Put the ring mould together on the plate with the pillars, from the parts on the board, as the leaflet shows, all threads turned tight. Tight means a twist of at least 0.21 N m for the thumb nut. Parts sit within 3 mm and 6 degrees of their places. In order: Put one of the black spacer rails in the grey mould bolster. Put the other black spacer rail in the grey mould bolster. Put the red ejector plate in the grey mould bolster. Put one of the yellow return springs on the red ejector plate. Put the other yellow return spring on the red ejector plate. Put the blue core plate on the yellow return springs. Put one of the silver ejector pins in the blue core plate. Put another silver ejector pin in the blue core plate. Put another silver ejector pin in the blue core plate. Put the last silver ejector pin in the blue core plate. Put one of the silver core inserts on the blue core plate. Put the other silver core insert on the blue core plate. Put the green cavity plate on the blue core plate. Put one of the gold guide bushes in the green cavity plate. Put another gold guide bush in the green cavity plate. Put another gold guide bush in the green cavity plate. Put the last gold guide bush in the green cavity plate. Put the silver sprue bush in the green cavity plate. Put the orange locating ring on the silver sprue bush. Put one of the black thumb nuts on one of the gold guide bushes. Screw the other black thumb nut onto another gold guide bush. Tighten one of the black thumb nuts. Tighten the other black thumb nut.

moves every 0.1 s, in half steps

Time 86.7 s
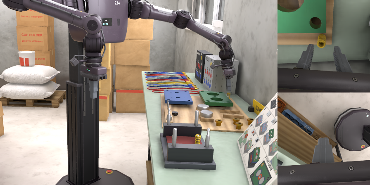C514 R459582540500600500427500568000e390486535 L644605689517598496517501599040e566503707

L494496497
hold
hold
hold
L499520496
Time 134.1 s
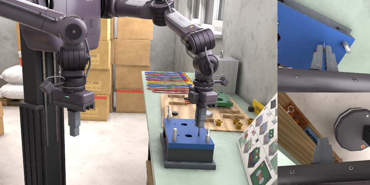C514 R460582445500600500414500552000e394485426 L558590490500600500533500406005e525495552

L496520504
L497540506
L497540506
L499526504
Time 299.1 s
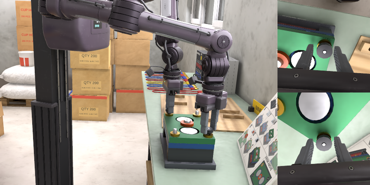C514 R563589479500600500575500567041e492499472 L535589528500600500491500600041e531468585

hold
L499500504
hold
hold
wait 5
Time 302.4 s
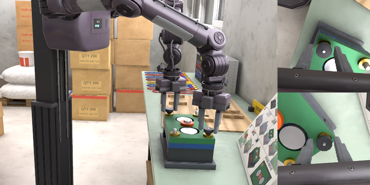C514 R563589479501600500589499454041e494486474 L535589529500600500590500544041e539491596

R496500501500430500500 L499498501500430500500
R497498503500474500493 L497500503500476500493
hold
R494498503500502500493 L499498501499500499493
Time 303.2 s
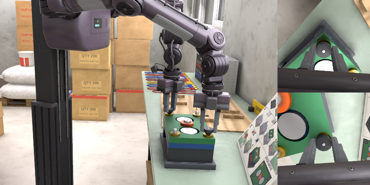C514 R563589479501600500595499469031e494486474 L536589529500600500582500558030e539491596

R494498503500616500500 L499498501500616500500e494464483
R494498503500618500500 L499498501500616500500
R494498503501618499500 L499498501500618500500
R494498503501618499500 L499498501500618500500
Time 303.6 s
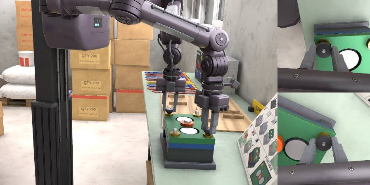C514 R563589479501600500538499408031e493492472 L535589529500600500597500474030e538483594

R494498503501618501500 L499498501500616500500e487464479
R494498503501618501500e504522510 L499498501500618500500
R494498503500616500500e507510510 L499498501500618500500
R494498503500616500500e509500511 L500498503500616500500
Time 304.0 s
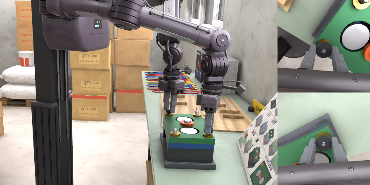C514 R563589479501600499453500412030e492496471 L535589529499600500541500409030e535475590

R494498503500618500500e507502510 L501498501499616499500e490486482
R494498503500616500500e506504508 L500498500500618497500e499502493
R494498503500616500500e506502508 L500498500499618499500e503508500
R494498503501616499500e506504508 L497498500500616500500e499504499
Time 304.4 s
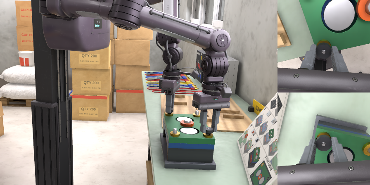C514 R563589479500600499402500480030e492495472 L536589529500600500455500411029e534473588

R494498503501616499500e506506508 L499498501500616500500e497502494
R496498501500616500500e506504511 L499498501500618500500e500502497
R494498503500616500500e506504511 L499498501500618500500e499504496
R494498503500616500500e504506510 L499498501500616500500e501506499
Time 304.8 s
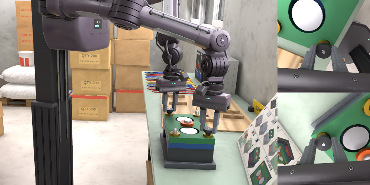C514 R563589479501600500422501562030e492496471 L535589529500600500402500478029e533473588

R494498503500616500500e506504511 L499498501500616500500e501506499
R494498503500616500500e506504511 L499498501500618500500e499502496
R494498503500616500500e506506508 L499498501500618500500e499502493
R494498503500618500500e506506508 L499498501500618500500e501504499
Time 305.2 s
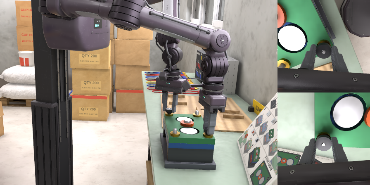C514 R563589479501600499498501600030e492496471 L535589529500600500421500562029e533472588

R494498503501618501500e507502513 L499498501500616500500
R494498503501610501511 L499498501500610500512
R494498503500574500500 L500498500500576500500
R494498503501536499500 L500498500501538499500
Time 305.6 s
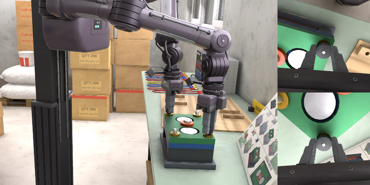C514 R563590479500600500567500575030e492497472 L535589529500600500485500599029e531469586

R494498503500514500500 L500498500500514500500
hold
R497498503500500500500 L499500504
hold
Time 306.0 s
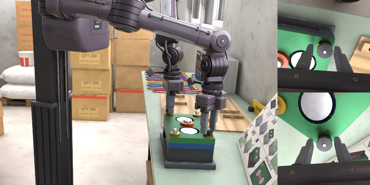C514 R563590479500600500571500570041e492498471 L535589528500600500491500600041e531468585

hold
hold
R497498503500450500500e509488514 L497498503500450500500
R497498503500400500500 L497498503500400500500
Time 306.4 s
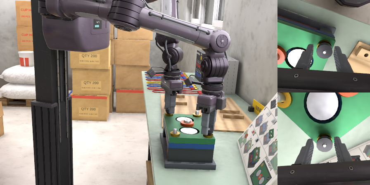C514 R563590479500600500551500586041e492496471 L535589528500600500466500594041e532470586

R500496503499384499500 L500500503500384500500
R499498504500382500500 L499500504500382500500
R497496503500382500500e510478515 L497498503500382500500
R496498501499382499500 L499498501501382499500
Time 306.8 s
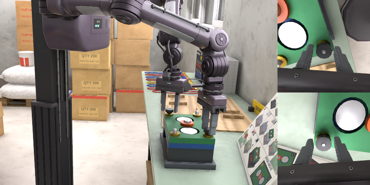C514 R563590479500600500476500597041e493491472 L535589529500600500410500543041e536478591

R496498501499382499500 L499498501500382497500
R496498501500380500500 L497500503499382499500
R497496503499382501500 L499500504500382500500
R497498503499382501500e510500513 L500498503500382500500
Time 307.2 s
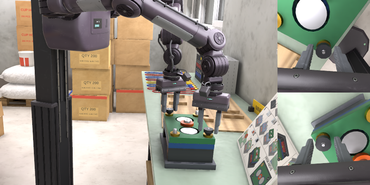C514 R563590479500600500409500541041e494486474 L535589529500600500410500456041e538486595

R497498503500382500500e506510506 L499498501499382499500
R496498501500382500500e503508506 L499498501499382499500e500528503
R496498501499382499500e504504507 L496498501500380500500e501510499
R496500501500382500500e506508508 L497500503500380500500e497500494
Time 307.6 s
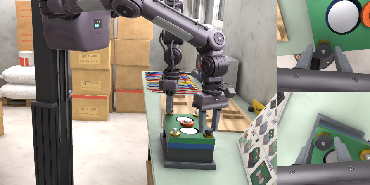C514 R563590479500600500411500455041e494486474 L535589529500600500478500402041e539492597

R497498500500382500500e506506508 L499498501500382500500e499502496
R497498503500380500500e507502507 L499500501500382500500e496500496
R497498503500380500500e506508506 L499500504500382500500e497502494
R497496503499382499500e503506508 L499498501499382499500e501504499
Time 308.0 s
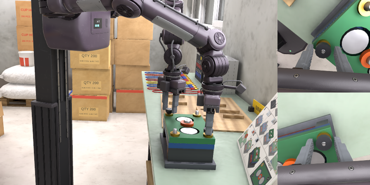C514 R563590479500600500491500400041e494486474 L536589529500600500571500430041e539491596

R496498501499382499500e504504507 L497498503499382499500e503502497
R497498503500382500500e506506511 L497498503500380500500e500502494
R497498503500382500500e506506511 L499498501500380500500e499498496
R499498501500380500493e506508508 L499498501500382500493e497504497
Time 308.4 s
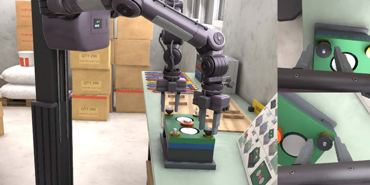C514 R563589479501600500572500431041e494486474 L536589529500600500599500512041e539491596

R497498500500382500500e506506508 L499498501500382500500e499502496
R496500501500390500500 L497500503500390500500e499504499
R497496503499430499500 L499498501500432500500
R497496503500476500493 L499498504500476500493
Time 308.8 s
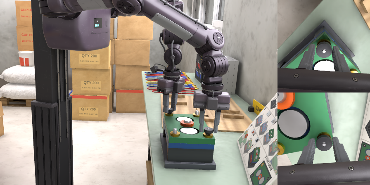C514 R563589479501600500599499488032e494484474 L536589529500600501573500569031e539492596

hold
R494498503500500500493 L497498503499500499493
hold
L497498503500500500500
hold
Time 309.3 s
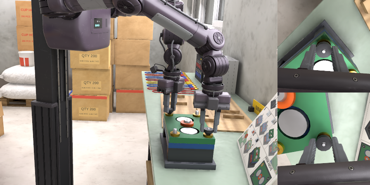C514 R563589479501600500599499488031e494484474 L536589529500600500572500569031e539492597

hold
R496498501500550500500e500534500 L497498503500550500500
R496498501500600500500 L497498503500598500500
R496498501500618500500 L497498503500616500500
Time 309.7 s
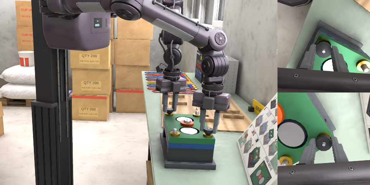C514 R563589479501600500583499444031e494488473 L536589529500600500596500529031e539489596

R496498501500616500500 L497498503500616500500e493464482
R494498503500616500500 L497498503500616500500
R494498503500618500500 L499498504501618499500
R494498503500618500500 L500498503501618499500e487466476
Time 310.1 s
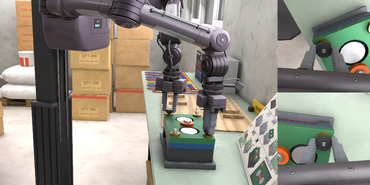C514 R563589479501600500509500400031e493494472 L535589529500600500583500444031e537482593

R494498503500616500500e500518508 L500498503501616499500
R494498503500616500500e506504511 L500498503500616500500
R494498503500616500500e509502511 L501498501500616500500
R494498503500616500500e506504508 L501498501500618500500e490484482
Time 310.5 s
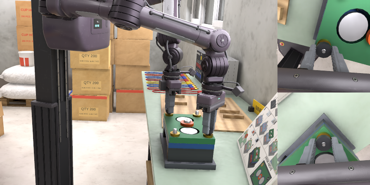C514 R563590479501600499429500429031e492496472 L535590529499600500509501400030e534474589

R494498503501616499500e506504508 L501498501499618499500e496502493
R494498503503618500500e506504508 L500498500499616499500e501506501
R494498503500616500500e504506510 L499498501499616499500e500504497
R494498503500616500500e506504511 L499498501500618500500e497502494
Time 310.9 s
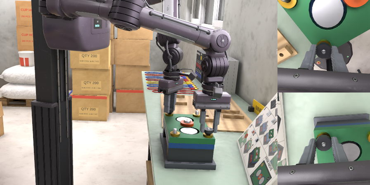C514 R563590479500600500400500510031e492496471 L535590529500600500429500430029e534473588

R494498503500616500500e506502511 L499498501500616500500e500504497
R494498503500618500500e506504511 L499498501500616500500e500506497
R494498503500618500500e506504511 L499498501500616500500e500508497
R494498503500616500500e506504511 L499498501500618500500e499500499
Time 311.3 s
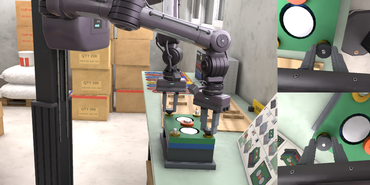C514 R563590479500600500445500583031e492496471 L535590529500600501400500510029e534473588

R494498503500616500500e506504511 L499498501500618500500e497500494
R494498503500618500500e506506511 L499498501500618500500e500504497
R494498503500616500500e506504511 L499498501500616500504e501508499
R496498501500616500500 L499498501500616500500
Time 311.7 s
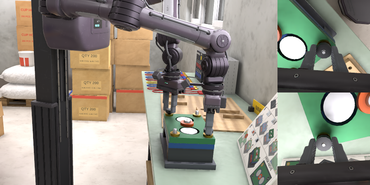C514 R563590479500600500529500596031e492496472 L535590529500600500445500583029e534473588

R496498501500610500510 L499498501500610500512
R496498501500576500500e506512511 L499498501500576500500
R496498501500538500500 L499498501500538500500
R496498501500514500500 L499498501500514500500
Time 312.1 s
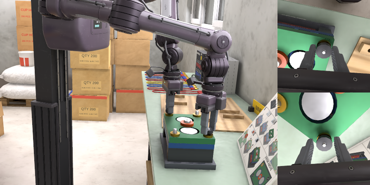C514 R563590479500600500570500571041e492499472 L535590529500600500490500599039e531469586

R497498503
hold
L499500501500500500500
hold
L497498503
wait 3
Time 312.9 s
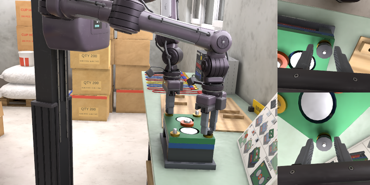C514 R563590479500600500570500571041e492499472 L535590529500600500490500600041e531469585

R497498503500450500500e506488511 L500498503500450500500
R497498503500400500500e510472513 L500498503500400500500
R497496503500384500500 L499500504500382500500
R496496504500382500500 L499500504500382500500
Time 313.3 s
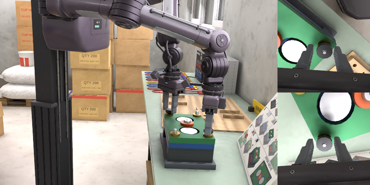C514 R563590479500600500519500598041e493494472 L535590529500600500436500577041e534474589

R496498504500382500500 L499498501499382499500
R497498503500382500500 L499498501499382499500
R497498503500382500500 L497500503500382500500
R497498503499382499500 L497500503500382500500
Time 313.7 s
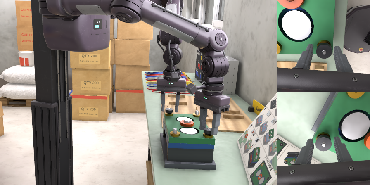C514 R563590479500600500444500583041e494489473 L536589529500600500400500510041e537483593

R496498501499380499500 L499500501500380500500
R496498501500380500500e507494513 L499498501500382500500
R497498503500382500500e507504510 L497498503500382500500
R497498503500382500500e506506511 L497498503500382497500e500518503
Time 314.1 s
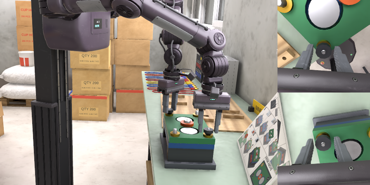C514 R563590479500600500400500496041e494487474 L535589529500600500439500421041e539491596

R497498503500382500500e506506511 L497500503501382499500e499512496
R496498501499382499500e504504507 L499500501500382500500e501502496
R496498501499382499500e506506506 L499498501499380499500e503504500
R497498500500382500500e506508508 L499496501499382499500e499502499
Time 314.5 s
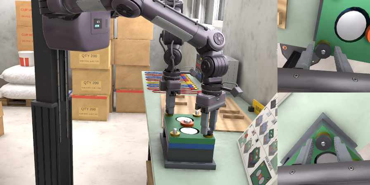C514 R563590479501600500440500420041e494486474 L536590529500600500524500403041e539492597

R497498503500382500500e507508510 L497500503500382500500e501496496
R497498503500382500500e506508508 L499500501500382500500e497502494
R497498503499382499500e506506506 L499498501500382500500e501502496
R497498500499382499500e506502508 L497498503500380500500e501502499
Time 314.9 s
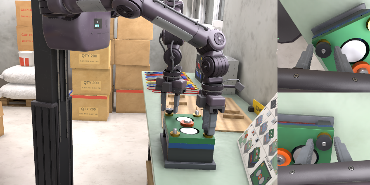C514 R563590479500600500514500401041e494486474 L535590529500600500585500448041e539492596

R497498500500380500500e507506510 L497498503500382500500e500504500
R497498503500380500493e507508510 L497498503500382500493e501506499
R496498504500382500500e506504511 L500498503499382499500e501496496
R497498503500390500500 L500500503499388499500
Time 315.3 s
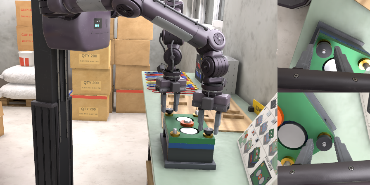C514 R563590479500600500591500459041e494486474 L535590529500600500590500544041e539492597

R499498501499432499500 L499498501500430500500e499510501
R496498501499476499500 L497498503500476500493
R496498501500496500500
R496498501500500500493 L497500503500500500493
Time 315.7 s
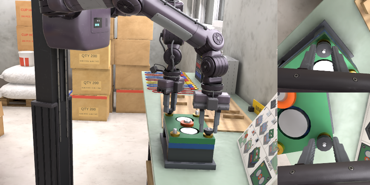C514 R563590479501600500599499489034e494484475 L536589529501600500572500570031e539493597

R497498503500500500493
hold
hold
R496498501500550500493e500534497 L497500503500550500500
R496498501500600500504 L497500503500600500500e498472487
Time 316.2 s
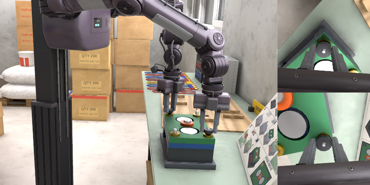C514 R563590479501600500597499476031e494486474 L536589529500600500581500559030e539492597

R496498501500618500500 L497500503500616500500
R496498501500618500500 L497500503500616500500
R494498503500616500500 L499500501501616499500e490466476
R494498503501616499500 L499500501501618499500
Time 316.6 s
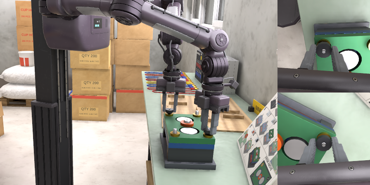C514 R563590479500600499542499409031e493493472 L535590529500600500597500475030e538484594

R494498503501616499500 L500500503500618500500
R494498503501618501500e504518510 L500500503500616500500e490468479
R494498503501618501500e504510513 L500500503500616500500
R494498503501616501500e507506513 L499498501499618499500
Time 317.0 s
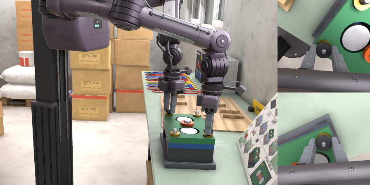C514 R563590479501600500457500410031e492496472 L535590529500600500542501409029e535476590

R494498503500616500500e506504511 L499498501499618499500e489482483
R494498503500618500500e506500508 L499498501500616500500e497500492
R494498503500618500500e506502508 L499498501500616500500e501504499
R494498503500612500500e504504510 L499498501500612500500e499502496
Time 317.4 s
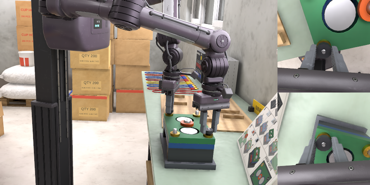C514 R563590479501600500406500466031e492496472 L535590529500600500467500406029e534473588

R494498503500584500500 L500498500500586500500e500506497
R494498503500554500500e509504511 L500498500500556500500
R494498503500542500500 L500498500500540500500e500504497
R494498503501538499500 L500498500499538499500
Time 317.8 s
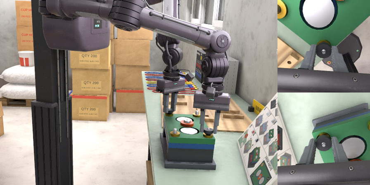C514 R563590479500600499403500526031e492496472 L535590529500600501418500442029e534473588

R494498503501538499500 L500498500499538499500
R494498503500544500500e507498513 L500498500500544500500e500506500
R494498503500572500500 L500498500500572500500e503512500
R494498503500600500500e507502513 L500498500500600500500e499506499
